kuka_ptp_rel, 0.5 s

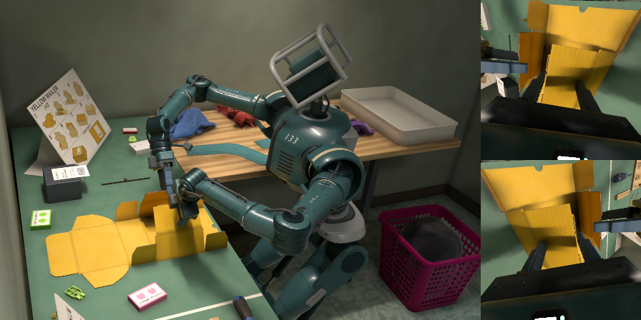R joints 98 34 -100 94 121 -58 43, 474 -23 123, -7 57 -82, -11 81 57, 60. L joints 93 49 -92 107 108 -59 61, 458 91 123, 8 -56 -82, -11 82 -57, 60. Torso joints 309. Base. Camera 691 1325 991, -28 -83 -48, -96 27 9

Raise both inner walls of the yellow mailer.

R: PTP_REL {A1 5.30, A2 3.02, A3 -3.06, A4 0.17, A5 -0.30, A6 -6.14, A7 -1.08}
L: PTP_REL {A1 4.29, A2 3.66, A3 -0.71, A4 0.21, A5 0.81, A6 -9.12, A7 -1.35}
